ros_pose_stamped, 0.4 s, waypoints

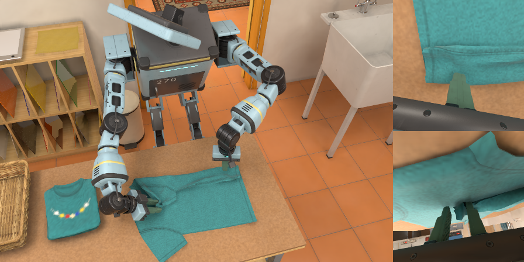R 658 -215 821, -14 73 -66, -98 -18 0, 28. L 558 102 837, 0 0 -100, -31 -95 0, 0. Base. Camera 1370 -240 2048, -64 17 -75, 26 97 0
right_pose: {position: {x: 0.6576, y: -0.2152, z: 0.8212}, orientation: {x: -0.701, y: 0.583, z: 0.315, w: 0.261}}
right_gripper: {position: 0.0279}
left_pose: {position: {x: 0.5578, y: 0.1019, z: 0.8365}, orientation: {x: -0.988, y: 0.157, z: 0.001, w: 0.002}}
left_gripper: {position: 0.0000}
base: {forward: 0.0000, left: 0.0000, turn_left: 0.000}

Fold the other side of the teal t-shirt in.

right_pose: {position: {x: 0.6521, y: -0.2302, z: 0.8273}, orientation: {x: -0.693, y: 0.594, z: 0.312, w: 0.266}}
right_gripper: {position: 0.0319}
left_pose: {position: {x: 0.5640, y: 0.1047, z: 0.8499}, orientation: {x: -0.994, y: 0.109, z: 0.001, w: 0.002}}
left_gripper: {position: 0.0150}
